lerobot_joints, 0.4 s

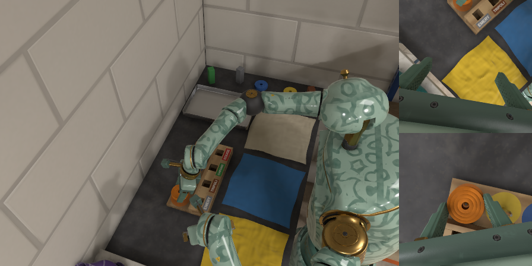R joints 100 1 -93 69 98 -87 76, 613 64 863, 32 12 -94, 34 -94 0, 61. L joints 93 71 -58 123 134 -102 25, 460 252 1009, 22 -37 -90, -87 -50 0, 110. Torso joints 223. Base. Camera 310 679 1987, 21 -61 -77, -96 -26 -5
{"right_j1.pos": 100.1, "right_j2.pos": 0.9, "right_j3.pos": -93.2, "right_j4.pos": 69.3, "right_j5.pos": 98.1, "right_j6.pos": -86.5, "right_j7.pos": 76.5, "right_grip.pos": 55, "left_j1.pos": 92.8, "left_j2.pos": 70.6, "left_j3.pos": -57.9, "left_j4.pos": 123.3, "left_j5.pos": 134.0, "left_j6.pos": -102.2, "left_j7.pos": 25.4, "left_grip.pos": 100, "t1.pos": 222.7, "forward.pos": 0.0, "left.pos": 0.0, "turn_left.pos": 0.0}

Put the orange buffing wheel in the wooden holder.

{"right_j1.pos": 97.8, "right_j2.pos": 0.8, "right_j3.pos": -94.0, "right_j4.pos": 68.6, "right_j5.pos": 95.3, "right_j6.pos": -84.4, "right_j7.pos": 75.9, "right_grip.pos": 53, "left_j1.pos": 92.8, "left_j2.pos": 70.6, "left_j3.pos": -57.9, "left_j4.pos": 123.3, "left_j5.pos": 134.0, "left_j6.pos": -102.2, "left_j7.pos": 25.4, "left_grip.pos": 100, "t1.pos": 222.7, "forward.pos": 0.0, "left.pos": 0.0, "turn_left.pos": 0.0}
